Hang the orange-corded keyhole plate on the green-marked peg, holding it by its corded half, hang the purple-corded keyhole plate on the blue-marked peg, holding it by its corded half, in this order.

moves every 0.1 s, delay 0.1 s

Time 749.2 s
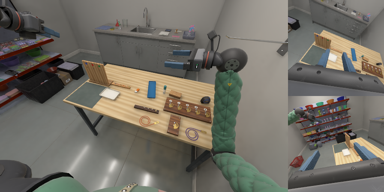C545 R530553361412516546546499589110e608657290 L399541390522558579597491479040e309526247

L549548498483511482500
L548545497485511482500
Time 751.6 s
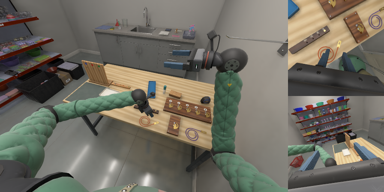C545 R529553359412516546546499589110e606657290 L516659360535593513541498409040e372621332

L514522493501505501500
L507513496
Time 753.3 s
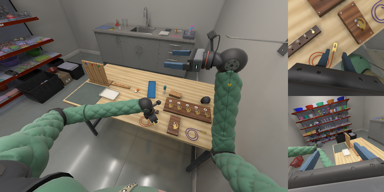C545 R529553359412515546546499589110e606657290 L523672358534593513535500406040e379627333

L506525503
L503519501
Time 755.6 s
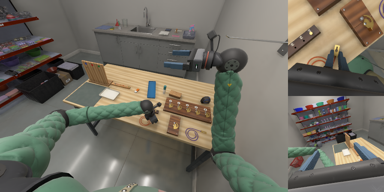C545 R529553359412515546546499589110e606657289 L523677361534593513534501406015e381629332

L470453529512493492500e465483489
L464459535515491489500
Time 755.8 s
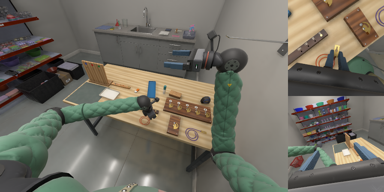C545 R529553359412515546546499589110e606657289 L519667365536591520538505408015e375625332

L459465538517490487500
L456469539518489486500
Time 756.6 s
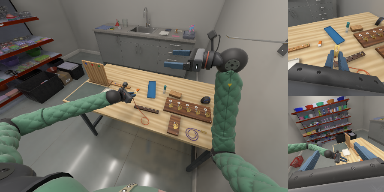C545 R529553360412516546546499589110e607657290 L481642400552551569569522432015e341614305

L446489537515491486500e493520462
L447490535514492487500e502529464
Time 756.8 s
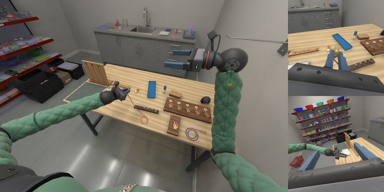C545 R529553360412516546546499589110e607657290 L470640409552536577576522439015e336615296

L447493534514493488500
L446494534513493489500
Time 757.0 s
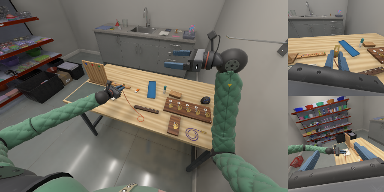C545 R530553360412516546546499589110e607657289 L458638417550523583581520445015e336620288

L445495534512494490500
L444497535512494490500
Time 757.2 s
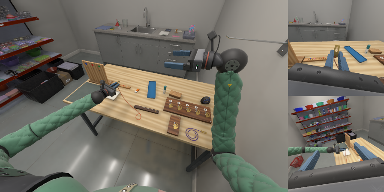C545 R530553360412516546546499589110e607657289 L447636424548511587585517450015e338628281

L445498534511495490500
L445500534511496490500
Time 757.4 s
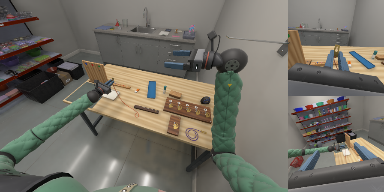C545 R530553360412516546546499589110e607657290 L435635432546501589588515455015e343637276

L447500535511496490500
L448502537511496489500e550538516
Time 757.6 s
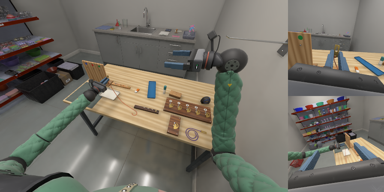C545 R530553360412516546546499589110e607657290 L423635440543490590590512458015e351646274

L450502539511497489500
L452504542511497490500
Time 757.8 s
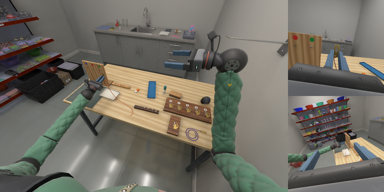C545 R530553360412516546546499589110e607657290 L412636448540480589592508461015e360653276

L463506541508497492500
L477506537505498494500
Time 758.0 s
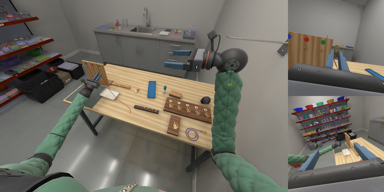C545 R530553360412516546546499589110e607657290 L401636458537470588593504463015e370658283

L488505530503499497500
L497504521501499499500
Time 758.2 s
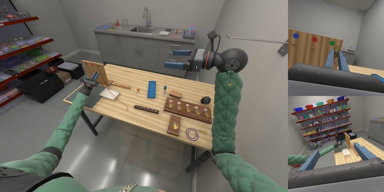C545 R530553360412516546546499589110e607657289 L396638466534464587593501464015e376658291

L502502513
L503500506
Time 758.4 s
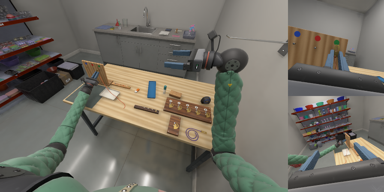C545 R530553359412516546546499589110e607657289 L394640471533463587593501464015e380657296

L502499502
L501499501
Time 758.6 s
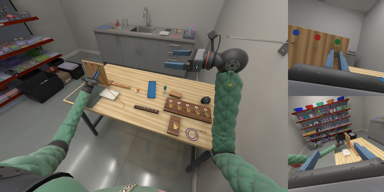C545 R529553359412516546546499589110e607657289 L395640473533463587594501465015e381657298

hold
L501498499
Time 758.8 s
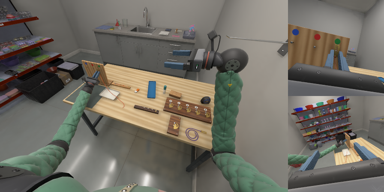C545 R529553359412516546546499589110e607657289 L395640473533463587594501465015e381657299

hold
hold
hold
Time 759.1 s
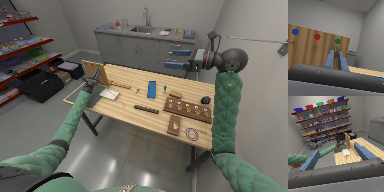C545 R529553359412516546546499589110e607657289 L395640473533463587594501465015e381657299

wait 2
L501499499498500501500
L501500499497500502500
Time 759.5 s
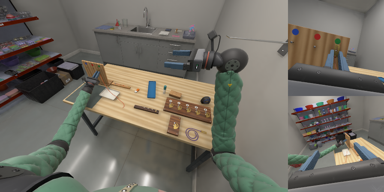C545 R529553359412516546546499589110e607657289 L395640473533464587594500465015e381657299

L502500501497500502500
L503500504497500501500
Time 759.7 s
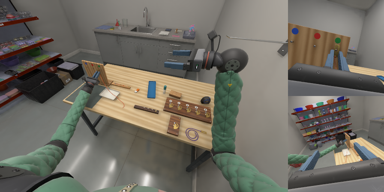C545 R529553359412516546546499589110e607657289 L395641474534466588594501465015e379656298

L503499504
L502499503
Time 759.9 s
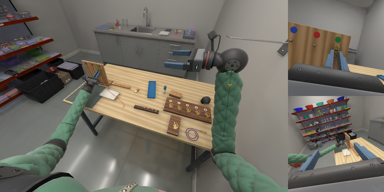C545 R530553359412516546546499589110e607657289 L396641475534468589594501465015e378655299

hold
hold
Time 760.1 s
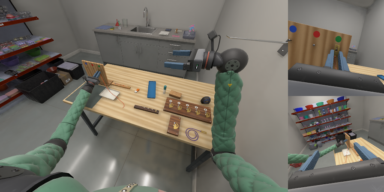C545 R530553359412516546546499589110e607657289 L396642476534469589594501465015e378655300

hold
hold
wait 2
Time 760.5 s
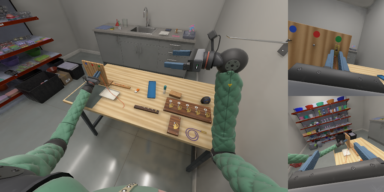C545 R530553359412516546546499589110e607657289 L396642476534469589594501465015e378655300

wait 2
L501497499
hold
L501497498
L501497498
hold
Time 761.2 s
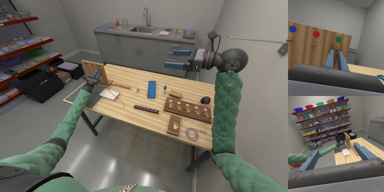C545 R530553359412516546546499589110e607657289 L396641476534469589594501465015e378655300

hold
L502498500
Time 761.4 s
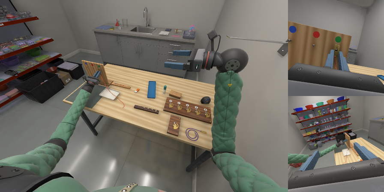C545 R530553359412516546546499589110e607657289 L396641476534469589594501465015e378655300

L502498501
L502498501
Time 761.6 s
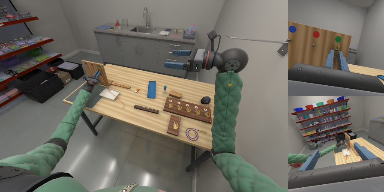C545 R530553359412516546546499589110e607657289 L396641476534469589594501465015e379655300

L501498501
L502498501
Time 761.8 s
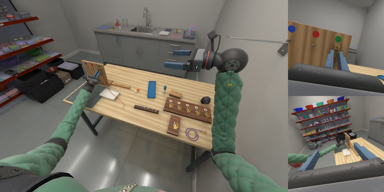C545 R530553359412516546546499589110e607657289 L396642476534469589594501465015e379655300

L502498501
L502498502
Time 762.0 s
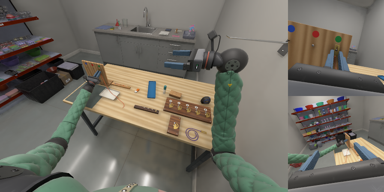C545 R530553359412516546546499589110e607657289 L397642477534469589594501465015e379654301

L502498503
L502498502
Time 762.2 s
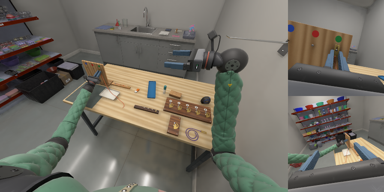C545 R530553359412516546546499589110e607657289 L397642478534468589594501465015e380654302

L502498501
hold
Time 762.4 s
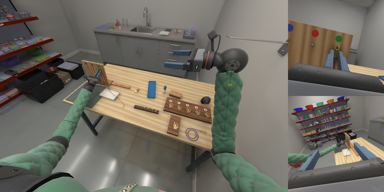C545 R529553359412516546546499589110e607657289 L397642478534469589594501465015e380654302

L501498499
L501500499
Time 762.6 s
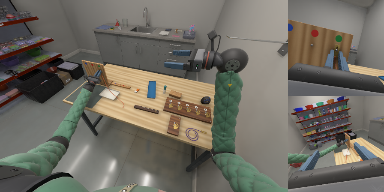C545 R529553359412516546546499589110e607657289 L397642479534469589594501465015e380654303

L501501499
L501502499
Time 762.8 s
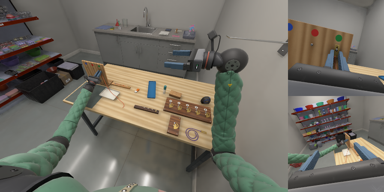C545 R529553359412516546546499589110e607657289 L397642479534469589594501465015e381654303

L501502499
L501502498
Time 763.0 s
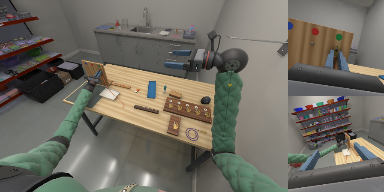C545 R529553359412516546546499589110e607657289 L397643479534469589594501465015e381654303

L501501498
L501500499
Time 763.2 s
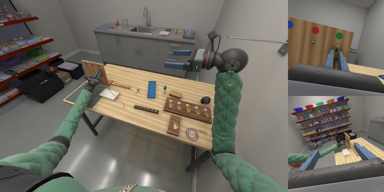C545 R530553359412516546546499589110e607657289 L397644479534469589594501465015e381654303

L501499499
hold
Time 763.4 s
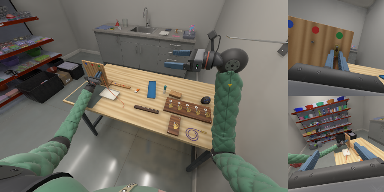C545 R530553359412515546546499589110e607657289 L397644479534468589594501465015e382655303

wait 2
L501499499500501501525
hold
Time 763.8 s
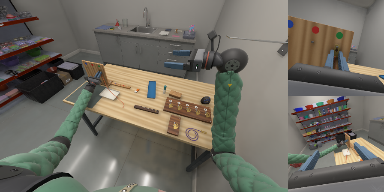C545 R529553359412516546546499589110e607657289 L397644479534468589594501465015e382655303

hold
hold
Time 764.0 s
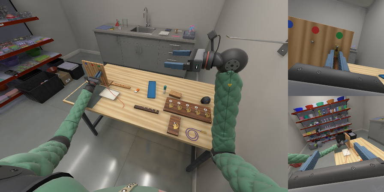C545 R529553359412516546546499589110e607657289 L397644479535468588593502464016e382654304

hold
hold
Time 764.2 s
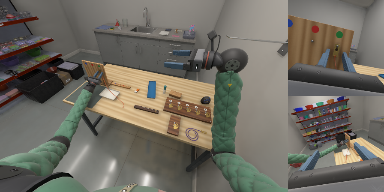C545 R529553359412516546546499589110e607657289 L397645479535468588593501464040e382654303

L500496494
L498495486
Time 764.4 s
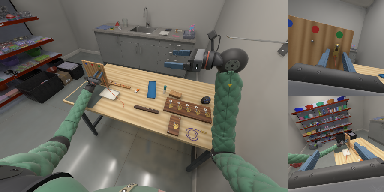C545 R529553359412516546546499589110e607657289 L397645479535469588593502464040e381654303

L500495476
L506495465e492510472
